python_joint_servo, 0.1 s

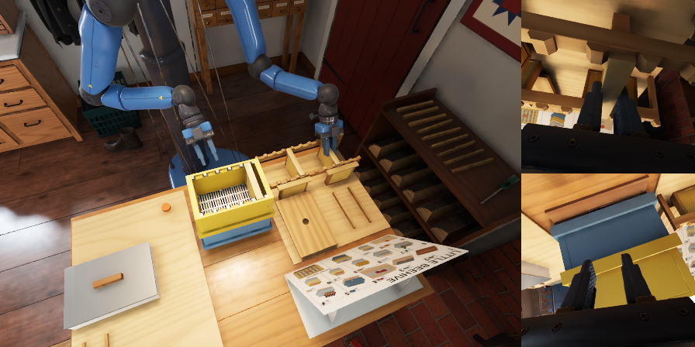R joints -30 -38 140 -38 -71 67, 342 -214 178, 70 -27 -66, 50 85 18, 35. L joints -2 16 88 14 -77 -28, 629 148 109, 44 -25 -86, 50 87 0, 19. Torso joints 720. Base. Camera 804 -547 921, -33 45 -83, 78 63 4
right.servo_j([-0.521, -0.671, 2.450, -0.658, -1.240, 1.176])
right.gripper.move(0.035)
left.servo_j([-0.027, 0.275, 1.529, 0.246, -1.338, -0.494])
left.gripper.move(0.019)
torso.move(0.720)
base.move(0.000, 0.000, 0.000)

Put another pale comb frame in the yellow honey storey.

left.servo_j([-0.027, 0.283, 1.580, 0.242, -1.394, -0.480])
left.gripper.move(0.000)
